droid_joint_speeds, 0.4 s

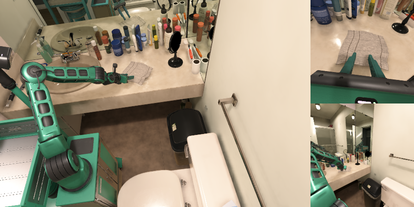R joints 71 -54 117 111 -27 -19 -152, 576 626 808, 41 64 -65, 84 -54 0, 46. Camera 747 -408 1835, 0 59 -81, 99 -11 -9

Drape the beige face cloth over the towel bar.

[0.05, 0.00, 0.05, 0.03, -0.02, -0.05, -0.07, 0.64]
